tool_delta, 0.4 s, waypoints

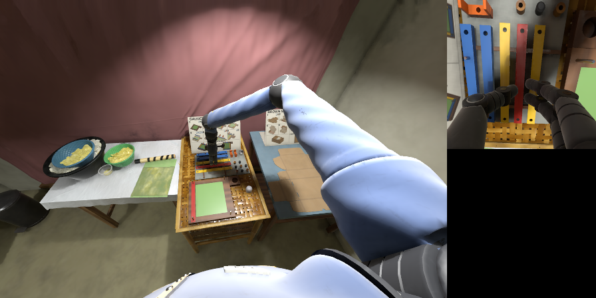R -77 853 705, 0 100 0, 14 0 -99, 12, tips 0 -18 176, 15 17 178, -15 16 178. Base. Camera 936, 0 72 70, 100 0 0

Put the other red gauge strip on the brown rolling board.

R500499509501500500501t500500500i500499500m500500500 B500500500
